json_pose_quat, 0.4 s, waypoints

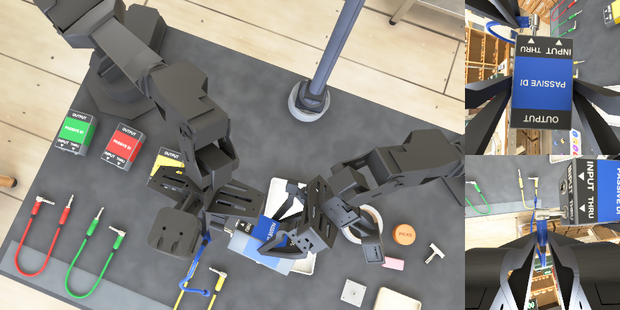R 372 -142 370, 58 13 -80, 3 98 18, 12. L 353 -48 341, 62 -55 -56, -60 13 -79, 65. Camera 346 -112 930, -17 -4 -98, -26 97 0
{"right": {"position": [0.372, -0.142, 0.370], "rotation": [0.304, 0.040, 0.948, 0.082], "gripper": 0.012}, "left": {"position": [0.353, -0.048, 0.341], "rotation": [0.124, -0.480, 0.741, -0.452], "gripper": 0.065}}

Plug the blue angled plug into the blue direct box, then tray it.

{"right": {"position": [0.376, -0.139, 0.372], "rotation": [0.310, 0.045, 0.946, 0.085], "gripper": 0.002}, "left": {"position": [0.357, -0.045, 0.342], "rotation": [0.123, -0.481, 0.743, -0.450], "gripper": 0.059}}
